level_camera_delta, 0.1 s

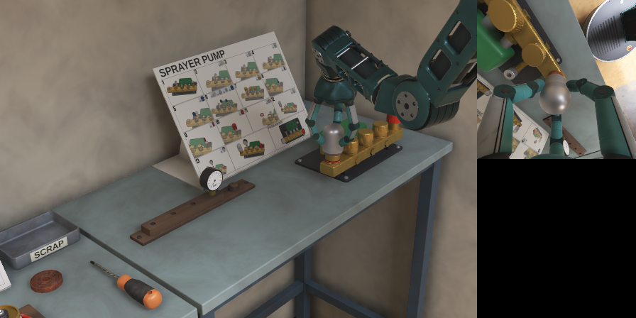R 198 593 1329, 0 100 -1, -30 -1 -95, 40, tips 0 -30 152, 23 13 151, -24 14 152. Base. Camera 707, -1 44 90, 100 3 0

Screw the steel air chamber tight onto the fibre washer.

R499500501501558499485t500513496i486492494m516490493 B500500500
